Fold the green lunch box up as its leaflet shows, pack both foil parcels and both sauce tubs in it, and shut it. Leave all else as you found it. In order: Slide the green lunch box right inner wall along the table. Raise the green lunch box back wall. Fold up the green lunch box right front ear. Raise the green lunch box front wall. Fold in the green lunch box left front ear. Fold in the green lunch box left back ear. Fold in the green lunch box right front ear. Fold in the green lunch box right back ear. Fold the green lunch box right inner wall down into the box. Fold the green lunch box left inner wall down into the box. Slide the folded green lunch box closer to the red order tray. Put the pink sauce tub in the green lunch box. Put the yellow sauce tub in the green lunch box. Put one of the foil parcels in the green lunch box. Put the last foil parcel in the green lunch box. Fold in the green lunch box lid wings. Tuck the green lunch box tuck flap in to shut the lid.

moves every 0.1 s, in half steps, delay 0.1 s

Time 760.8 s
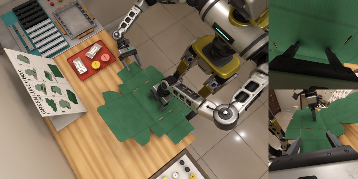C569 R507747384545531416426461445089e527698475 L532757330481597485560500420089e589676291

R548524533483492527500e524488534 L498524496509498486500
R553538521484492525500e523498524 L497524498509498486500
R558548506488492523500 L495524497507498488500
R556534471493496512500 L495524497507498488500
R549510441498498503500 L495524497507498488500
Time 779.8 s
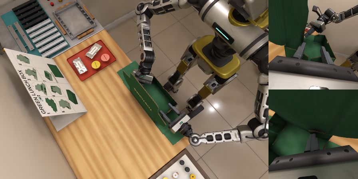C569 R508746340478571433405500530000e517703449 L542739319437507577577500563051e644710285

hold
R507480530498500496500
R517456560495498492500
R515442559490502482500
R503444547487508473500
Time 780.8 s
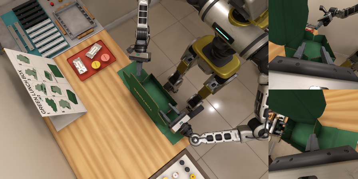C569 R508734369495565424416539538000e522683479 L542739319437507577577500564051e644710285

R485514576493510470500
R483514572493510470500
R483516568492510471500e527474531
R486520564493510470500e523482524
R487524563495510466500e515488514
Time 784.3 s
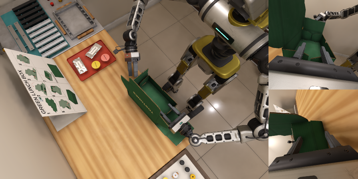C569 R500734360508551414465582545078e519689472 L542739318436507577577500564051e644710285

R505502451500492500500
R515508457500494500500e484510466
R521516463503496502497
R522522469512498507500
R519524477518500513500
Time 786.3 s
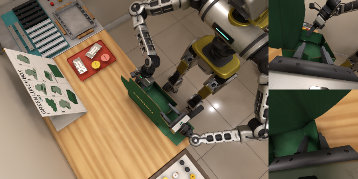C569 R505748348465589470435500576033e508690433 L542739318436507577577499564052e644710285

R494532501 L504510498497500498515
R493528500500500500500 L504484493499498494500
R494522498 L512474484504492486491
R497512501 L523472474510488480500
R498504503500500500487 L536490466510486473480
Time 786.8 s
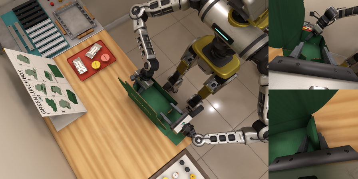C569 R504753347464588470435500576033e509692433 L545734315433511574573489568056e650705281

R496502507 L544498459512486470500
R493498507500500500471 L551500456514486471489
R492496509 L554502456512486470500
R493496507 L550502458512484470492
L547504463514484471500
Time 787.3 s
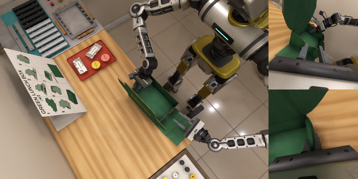C569 R502752349465588469435500576009e509691436 L559734304428522566555461574026e664693278

L544508468515484472494
L543510473515482472500
L544514476515482472493
L543518477517482473500
L540520478516482475487
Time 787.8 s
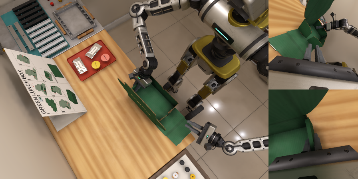C569 R502752349464588470435500576009e509691436 L571737296425533557529438573013e673682278

L539522480514482474500
L537522483515482472500
L535522486515482472500
L530522486516482475500
L525522487517480477500
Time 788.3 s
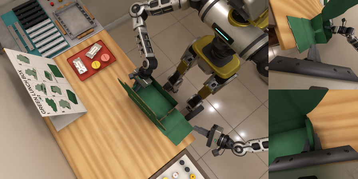C569 R502752349464588470435500576009e509691436 L581743292425544550498424565000e678675278

L522524488517478477500
L521526489515478476500
L518528490517478477500
L516528493517476477500
L510524495512480481500
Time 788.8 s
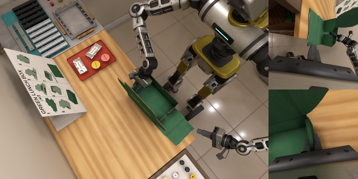C569 R502752349464588470435500576009e509691436 L587750289425552541468418547000e679672279

R499500502 L504512498505492492500
hold
R500500500 L500500500500500500500
hold
hold
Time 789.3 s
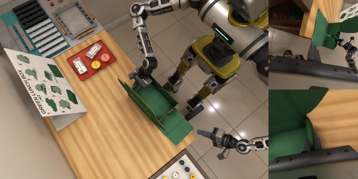C569 R502752349464588470435500576009e509691436 L587752289426554540463418544000e679672279

hold
R502498501
hold
hold
R501498498
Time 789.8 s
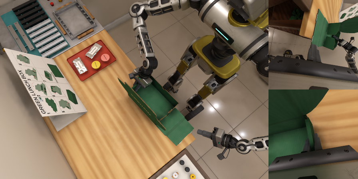C569 R502752349464588470435499576009e509691436 L587752289426554540463418544000e679672279

hold
R500500500500500500509
R500508500
R500518500
R502524501
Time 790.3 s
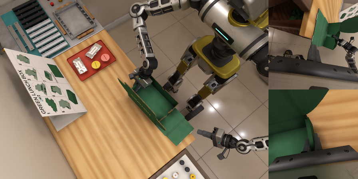C569 R502753349464588470435500576009e509692436 L587752289426554540463418544000e679672279

R501530503
R501536503
R499538502
R499538502
R499538502498500503510
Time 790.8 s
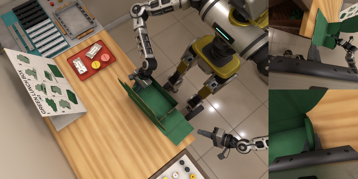C569 R503754349466589471435500576010e509692435 L588752289426554540464418544000e679672279

R497538501497500505503
R497538501497500505497
hold
hold
R494534501494502510497
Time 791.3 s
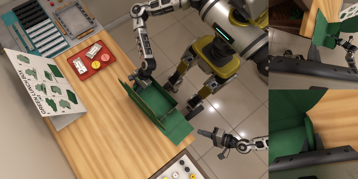C569 R503755349468591472434501575016e509692435 L588752289426554540464418544000e679672279

hold
R494534501496502510500
hold
hold
R494524501 L497526493
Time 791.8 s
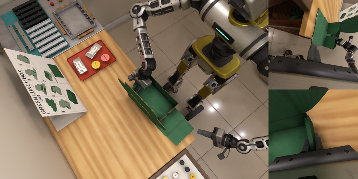C569 R503755349468591472434501575013e509692435 L588752289426554540464418544000e679672279

R494516501 L496550491501498498500
R494514501 L487554501
R494514501494502510494 L477544514
L469524527
L465500537498498499500
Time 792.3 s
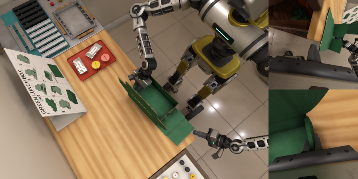C569 R503754349467590471434500575009e509692435 L583763291426554539463418543000e675683279

L469468530497496501500
R497518501497502505497 L472446518498496503500
R498518499497502505505 L464438513498494503500
L452442512497492505500
R501518498 L448444512496490507500
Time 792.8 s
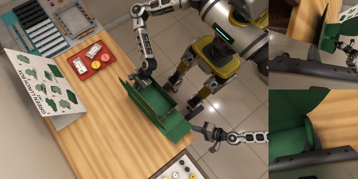C569 R502754350465590473437499577009e509692435 L575750295423554533462419544000e675678278

L445444515497490508525
L444450507498490506500
L445456494498492503540
L442466494499496502532e448478477
L440474505501498503532e438474475
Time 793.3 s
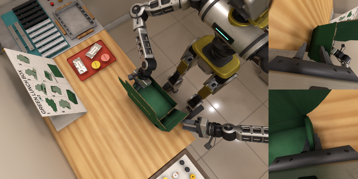C569 R502754350466590472436499577009e509692435 L560738296418552526462418543057e667673273

L441482515
L445488520
L462494512
hold
hold
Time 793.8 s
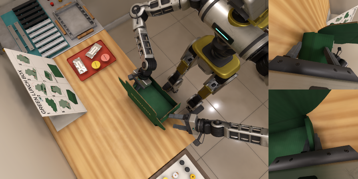C569 R502754349466590472436499576009e509692435 L549734299418551526463418543078e652667269

hold
hold
hold
L496502500
hold
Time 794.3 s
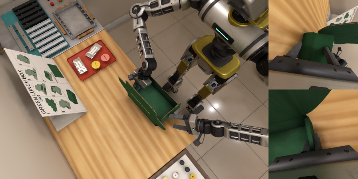C569 R502754349466590472435499576009e509692435 L549734299418551526463418543078e652667269

hold
hold
L480498506
L460494515498502499500
L456500524e429472496
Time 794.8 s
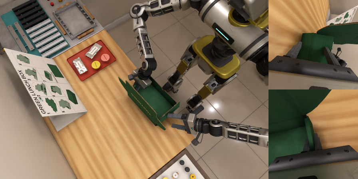C569 R502754349466590472435499576009e509692435 L545734301418551526463418544078e646665268

Re505510503 L463508529e429476500
L471518531496500495500e426472505
L475524529490500489495e417460512
L482522522482500484500e404440525
L489518510473500479495e418436529
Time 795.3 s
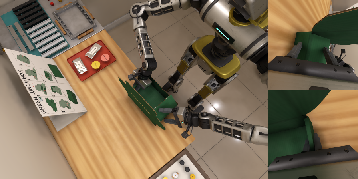C569 R502754349466590472435499576009e509692435 L537738308422558522457424550072e624655270

L493512503470500476500e437450529
L495512504472500477496e447464528
L497514505473502476500e448468531
L498516503473502476496e444472536
L498514503473500476500e444472540
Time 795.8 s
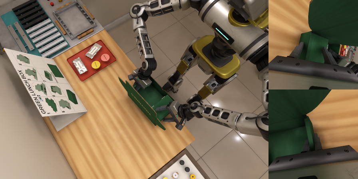C569 R502754349466590472435499576009e509692435 L536740309437578503444451567061e608643278

L498514503473500476495e443474545
L499512502473500476500e443476549
L499512502472500477494e448478550
L500514500472500477500e448488552
L501516498474500477485e453496548
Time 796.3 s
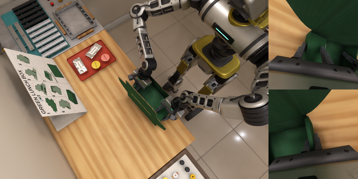C569 R502754349466590472435499576009e509692435 L536743309456588480436485575050e593637292

L504526493480500483500e466510531
L504534498488502490496e477526514
L502538494494502494500e489536495
L497532493500500500497e498536485
L497528493e501538484
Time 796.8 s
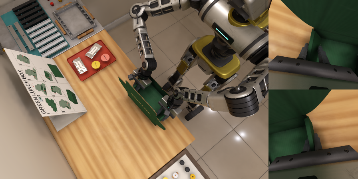C569 R502754349466590472435499576009e509692435 L537750307465589470436501576031e587643295

L497526493e502534485
L497516493500500500500e505518489
L498506496
hold
R498502499500500500500 L498502499
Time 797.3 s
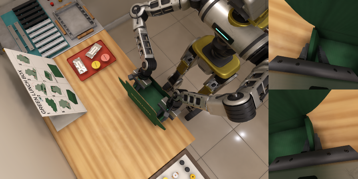C569 R502754349466590472435499576009e509692435 L537753307465589470436500577031e588647293

hold
hold
L500500500
hold
hold
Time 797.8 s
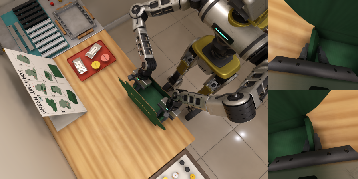C569 R502754349466590472435500576009e509692435 L537753307465589470435500576031e588647293

R500508500498500503500 L502500501
R502516501496500507500 L504500500500500500490e506510490
R502518501494502506500 L504498498e513512482
R501520503 L504498493500502500490e516508482
R501518503496502507500 L505498492498502499490e515504484
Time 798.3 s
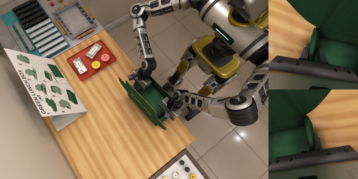C569 R502754349467590471435500576009e509692435 L538752306464589471436499577024e591648290

L506498490497500498490e510506488
L505498492497500498490e508502491
L501498494497500498491
L500500496496500500493
L498498499497500501495
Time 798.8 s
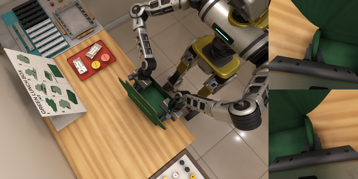C569 R502754349466590471435500576009e509692435 L539752305464588470435500576010e593649287

L498500499498502499495
L498500499500502500495
hold
L500498500500500500509
L499506502
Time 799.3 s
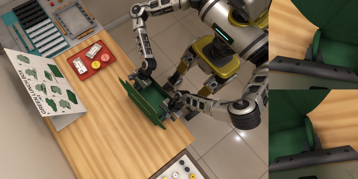C569 R502754349466590471435500576009e509692435 L539752305465589469435501576009e592649288

L497516501e503522492
L500522500e505534489
L500528500502502501500e507534488
L500534500e502536494
R502518501 L500536500499502502509e503540492
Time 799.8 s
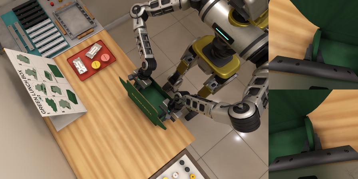C569 R502754349466590472436500576009e509692435 L539754305466589471435500576010e594654286

L498536499e503540492
L498536499497500505510e505544492
L498534499496500507503e505542492
L498534496494500506497e504542493
hold
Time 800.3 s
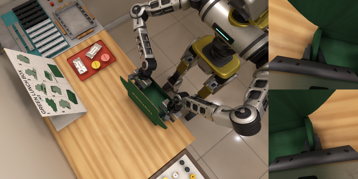C569 R502754349466590472436500577009e509693435 L539755305467591474436499577015e596657283

hold
L498530492489498507497
hold
hold
L497532493490498508500
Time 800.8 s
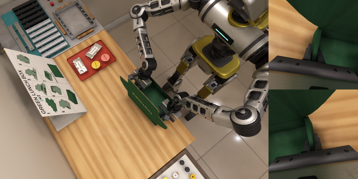C569 R502754349466590472436500577009e509693435 L539755306467591474436499577014e597658283

hold
hold
R500516500 L500518493e503528495
R500514500 L500506493e512532489
L499506494
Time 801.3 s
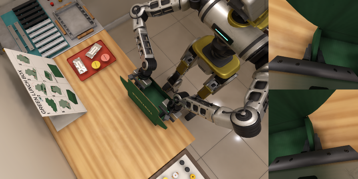C569 R502754349466590472436500577009e509693435 L539755305467590473436499577014e598660282

L499508494491498506494
hold
R500514500
hold
L498512499495500504497
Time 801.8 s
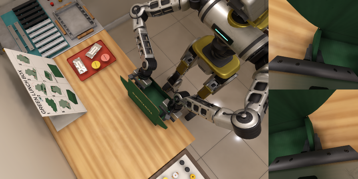C569 R502754349466589471436500577009e509693435 L539754305466590471436500577009e598660281

hold
hold
R500514500 B504500500
B517500500
B533500500
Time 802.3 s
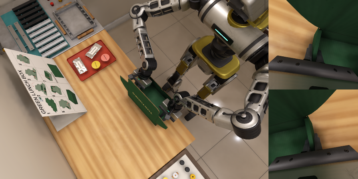C569 R501754349465589471436500577009e506693434 L538754304466589471436500577009e596661280

B544500500
B547500500
B541500500
B527500500
B510500500
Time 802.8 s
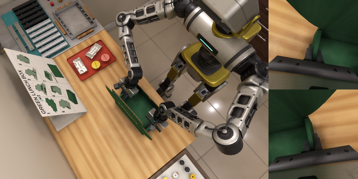C569 R482754335466590472436500577009e488693421 L519754291466590471436500577009e578660267

hold
hold
hold
hold
hold
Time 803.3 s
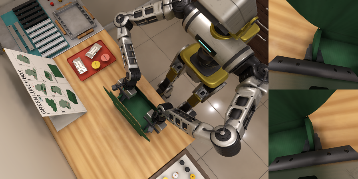C569 R482754335466589471436500576009e489693421 L519754291466590471436500577009e578660267

R500500500500500500500 L500500500500500500500
hold
hold
R500500500
hold
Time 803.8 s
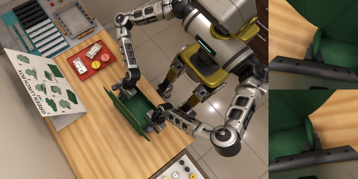C569 R482754335466590471436500576009e488693421 L519754291466590471436500577009e578660267

hold
R498502499500500500529 L498502499500500500527
hold
hold
hold
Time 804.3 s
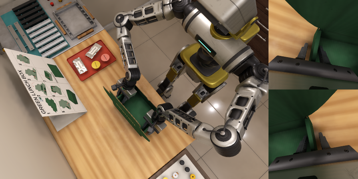C569 R482754335466590472435500576038e488693421 L518754291466590472436500577036e578660267

R503494502 L503494502
R516462512 L516460512e520492487
R527426524499500502508 L527428521499502502500e534478479
R531408534 L528426523497506508500e531468484
R519414541499502502509 L523442519497512512500
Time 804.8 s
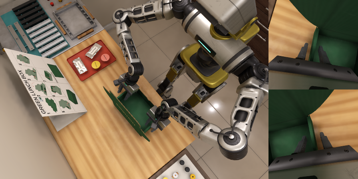C569 R487740340466589471435500576046e487687425 L523742295464589471437499578036e584655264

R496448563 L517460511495520518500
R476480587499504502504 L512474503493524522500
R461494596496504502500 L510480499493526522500
R452500595498504503504 L510482495493526522503e559518473
R451504592499504502500 L510484485495526523500e579530469
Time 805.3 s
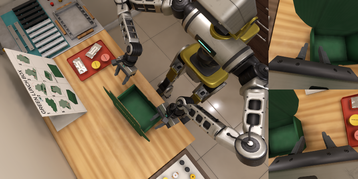C569 R479733363462588470438500579063e491680450 L527733295441578477457494590039e597655258

R448502590499504502504 L510486473496526521500e596536471
R447502592499504502500 L510486461496526521500e611540478
R447504592499504502503 L509486451495526523500e620536486
R450506591498504503500 L509486444495526523500e610524498
R450512591 L507488443494526520504
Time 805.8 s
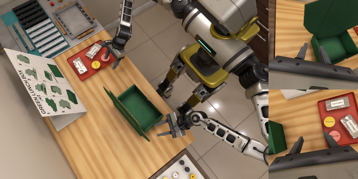C569 R464734388460587470441500581070e505670472 L530729284422562491482492598039e627663254

R452524591499504502500 L504492446494526520500
R459530580499504502500 L495494447495526523500
R476520546 L488494448495526523500
L482494446496528521505
R500500500 L477496446497526519500
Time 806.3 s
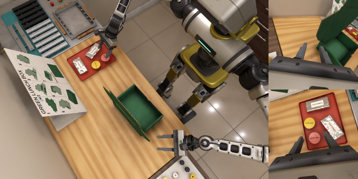C569 R456738404458586470442500582070e512665478 L528727269411545510509497600048e641669256

L479498447497522517500
L485496467497514512500
L493496489499506506500
hold
hold
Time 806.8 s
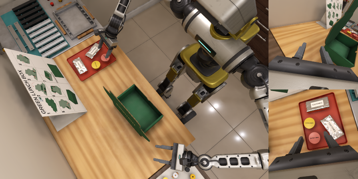C569 R456738404458586470443500582070e512665478 L525727261409538519521500598048e641676257

hold
L499500502
hold
L501498503
hold
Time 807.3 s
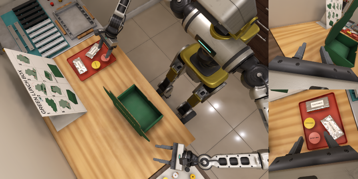C569 R456738404458586470443500582070e512665478 L525727262409538519521500598048e641676257

hold
hold
R503542499e488502490
R507580500501500503500
R507576500
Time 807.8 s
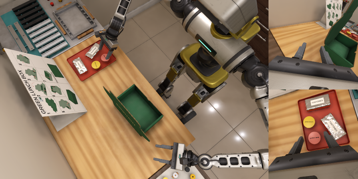C569 R456747403458586470442500582070e510666476 L525726262409537519521500598048e641676257

R503552499500500500500
R500526500
hold
hold
R501502503501500498497
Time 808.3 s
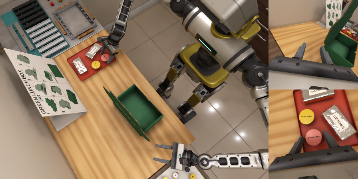C569 R457754403457585470442500582070e508669475 L525726262409537519521500598048e641676257

hold
R501502503502500501497
hold
R501502503503500499497
hold
